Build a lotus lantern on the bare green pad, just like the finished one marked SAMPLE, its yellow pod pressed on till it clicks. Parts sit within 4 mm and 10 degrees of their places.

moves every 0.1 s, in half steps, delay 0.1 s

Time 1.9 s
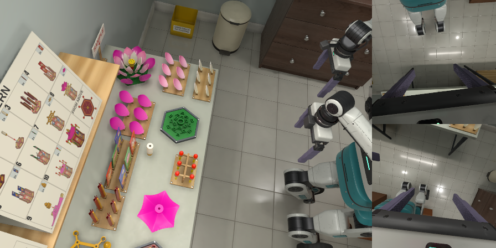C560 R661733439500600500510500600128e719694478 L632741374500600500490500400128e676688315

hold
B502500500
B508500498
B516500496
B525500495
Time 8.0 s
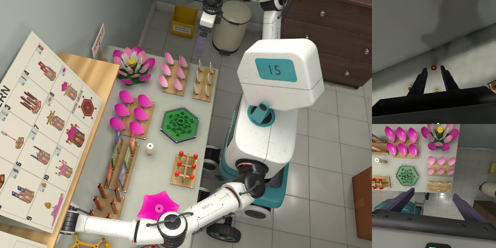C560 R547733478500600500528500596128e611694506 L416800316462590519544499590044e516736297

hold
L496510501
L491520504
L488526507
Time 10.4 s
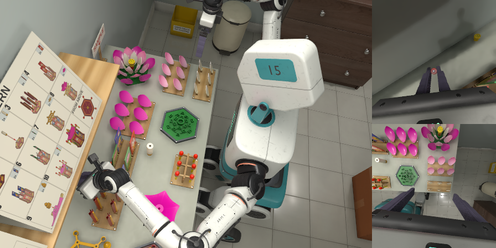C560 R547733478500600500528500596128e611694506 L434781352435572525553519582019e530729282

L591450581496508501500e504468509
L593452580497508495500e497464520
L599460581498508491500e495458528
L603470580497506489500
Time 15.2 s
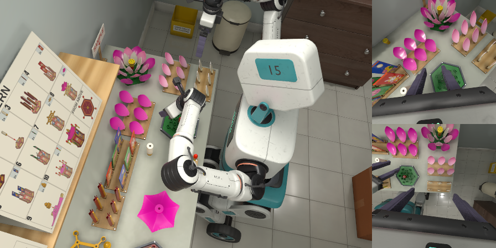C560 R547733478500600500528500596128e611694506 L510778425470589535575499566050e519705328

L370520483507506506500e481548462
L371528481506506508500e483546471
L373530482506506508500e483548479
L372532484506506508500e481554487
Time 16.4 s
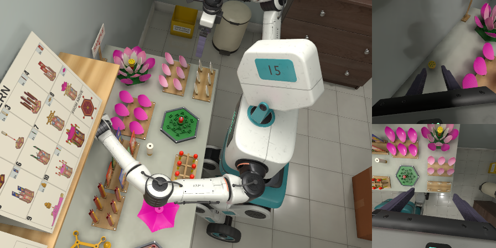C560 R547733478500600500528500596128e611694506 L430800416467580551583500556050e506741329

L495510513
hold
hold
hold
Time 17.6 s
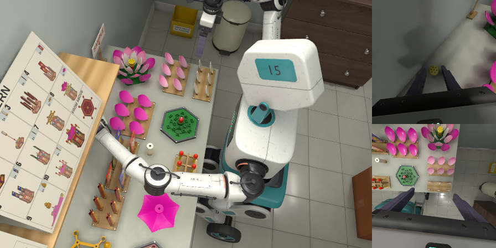C560 R547733478500600500528500596128e611694506 L425809422466579551583500556050e505748339

L500500502500500500460
L500500500500500500460
L500500500500500500470
hold
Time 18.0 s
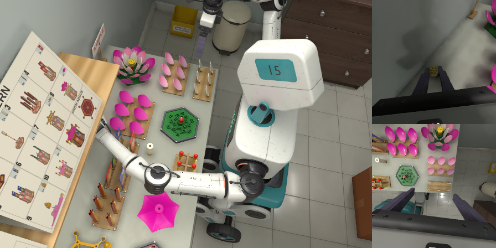C560 R547733478500600500528500596128e611694506 L425809423466579551583500556029e505749340

L500496500
L506478500502500500500
L517456498
L545436495506500500500
L578428495509498498500
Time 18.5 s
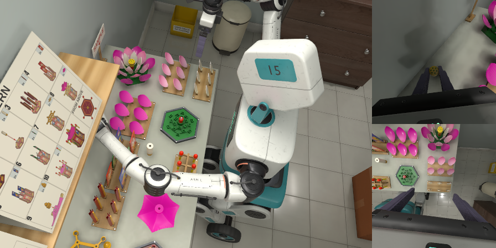C560 R547733478500600500528500596128e611694506 L426804423465578552583500556029e505746337

L600432497509498498500
L611440502
L618456506e523442452
L624470509499502498500e523444465
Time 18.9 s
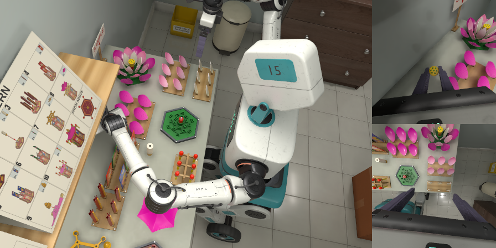C560 R547733478500600500528500596128e611694506 L446789422464575556582497557029e508733320

L628482510497502497500
L626488508
L628492508496502499500
L628494510496502499500
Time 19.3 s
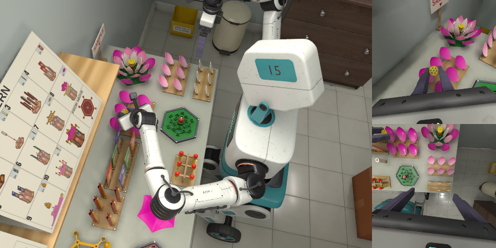C560 R547733478500600500528500596128e611694506 L474784424465576555582497557029e513723314

L628494510496502499500e512460518
L628496510496502499500e511458528
L628498510496502499500e510460540
L626502509494502499500e510462550
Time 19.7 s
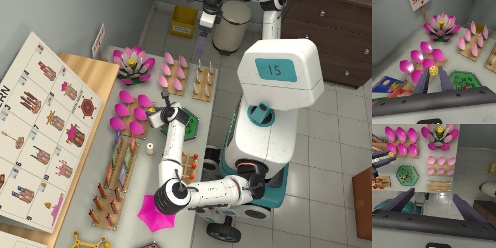C560 R547733478500600500528500596128e611694506 L501783426465577554583499556029e516714317

L617510509e509466560
L603520508e508474566
L567528505498502500500
L529532501
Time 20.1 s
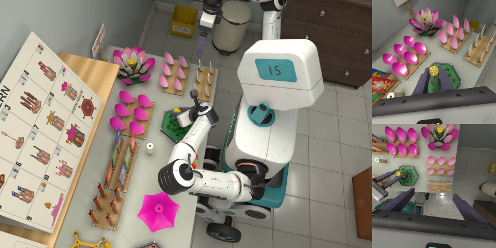C560 R547733478500600500528500596128e611694506 L527785427465578552583500555029e518707330

L508522500
L502506500500500498500
L500500500
hold
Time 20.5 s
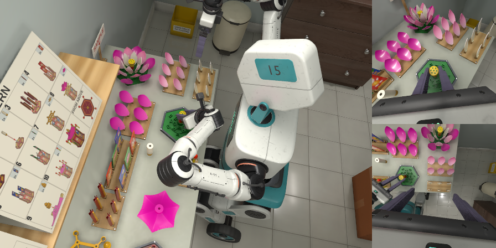C560 R547733478500600500528500596128e611694506 L531789428466579552584500555029e517708334

hold
L498502501
L498504501
L500510502
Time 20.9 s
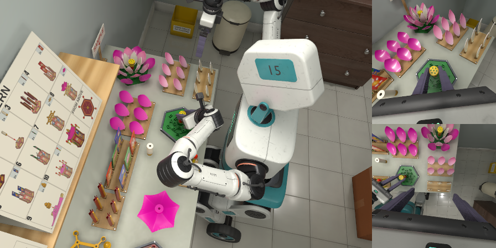C560 R547733478500600500528500596128e611694506 L531789428466579552584500555029e517708334

L500514500
L500514500
L500514500
L500510500
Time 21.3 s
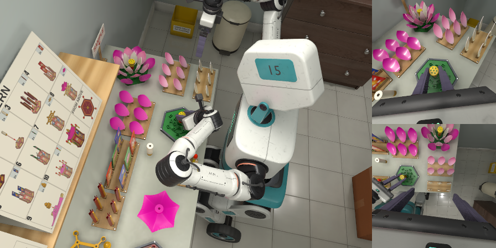C560 R547733478500600500528500596128e611694506 L530792428466579552584500555029e516710335

L500508500
hold
hold
L500512498
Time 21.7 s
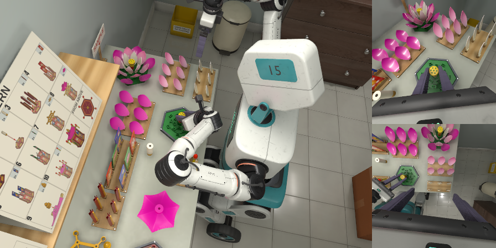C560 R547733478500600500528500596128e611694506 L530793428466578552584500555029e515711335

L500518498
L500522498
L500526498
hold
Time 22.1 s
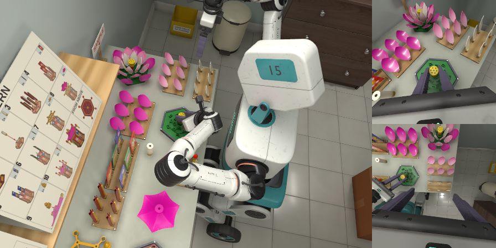C560 R547733478500600500528500596128e611694506 L530793428465577553584500555029e515711335

hold
L501514496e503496505
L501504496
L500496498
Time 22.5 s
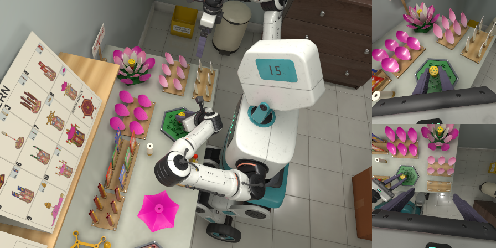C560 R547733478500600500528500596128e611694506 L530793428465577553584500555029e515711335

L500490498
L500490500
hold
L500506500
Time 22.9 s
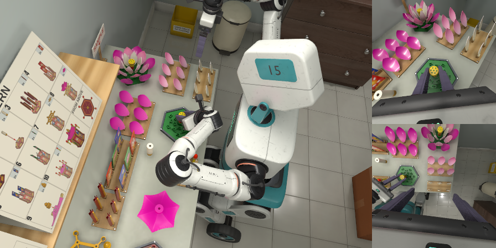C560 R547733478500600500528500596128e611694506 L531792428466579552584500555029e516710335

L500512500
L500510500
hold
hold
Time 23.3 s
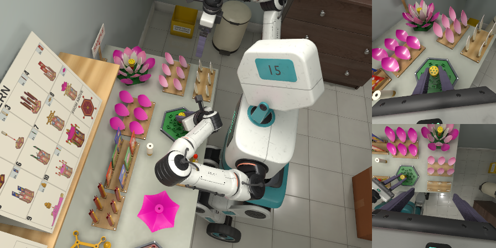C560 R547733478500600500528500596128e611694506 L530793428466579552584500555029e515710335

R493494496500500500460 L500504500500500500517
R483494487500500500460e479500495 L500500500
R462520470500498502460e459504498 L500480500
R441554458501498502460e450504493 L499452496498500500500
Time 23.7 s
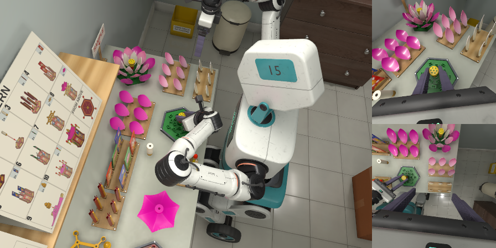C560 R544733476500600500528500596110e608694505 L531793428466579552584500555030e515711335

R429572447501496502463e442498483 L491426471494500499500
R422578441501496504500e436498475 L484414442490498498500
R419580438501496504500e431502472 L475426413485498494500
R419582438499496504500e426506467 L469450389479498493500
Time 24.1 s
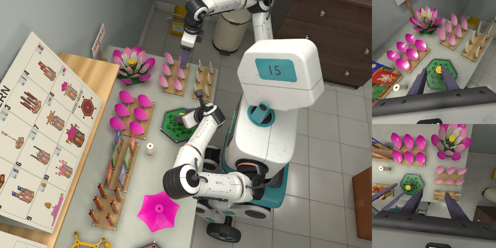C560 R528748465498600501526499597062e596694502 L528777419467582547583502555046e521704323

R416582439499496506500e425510462 L464472373475498494500
R418582440e424516460 L464488367475498494500
R420582440500498506500e421522455 L464496367475496494500
R418582440500496506500e422528449 L464502365473496493500
